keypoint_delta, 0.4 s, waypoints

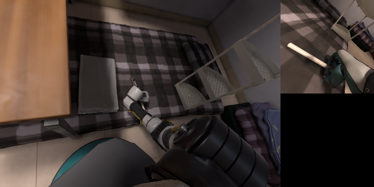R 321 850 321, 0 100 0, 96 0 29, 0, tips 17 36 105, 19 58 106, 7 44 66, -9 40 59, -21 39 54. Base. Head -47 47. Camera 1014, 34 87 37, 93 -36 0

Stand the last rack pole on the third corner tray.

R499500499t502515491i503485491m500500501r500500500l501500500 B500500496
